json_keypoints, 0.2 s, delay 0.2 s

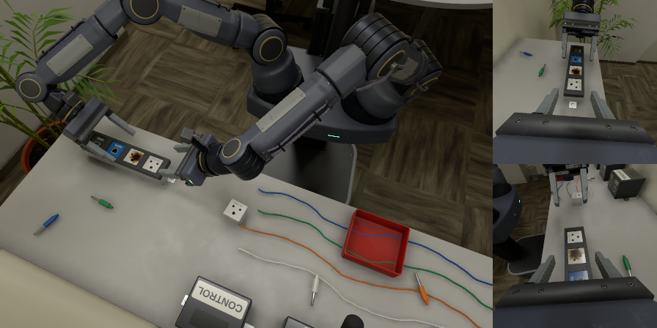R 450 -473 88, 11 78 -62, 99 -14 0, 78. L 471 -316 115, -8 -82 -57, -99 11 -1, 62. Base. Camera 800 -31 798, -47 -14 -87, -28 96 -1
{"right": {"points": [436.8, -566.5, 162.1, 401.3, -466.3, 87.9, 498.4, -479.8, 88.1]}, "left": {"points": [481.2, -217.6, 183.3, 430.3, -311.6, 115.0, 511.8, -320.6, 115.9]}, "base": [0.0, 0.0, 0.000]}

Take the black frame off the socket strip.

{"right": {"points": [441.6, -567.4, 161.1, 403.8, -468.3, 86.5, 501.1, -479.9, 86.2]}, "left": {"points": [483.1, -224.0, 182.0, 431.3, -317.4, 113.6, 512.7, -326.9, 114.1]}, "base": [0.1, 0.0, 0.000]}
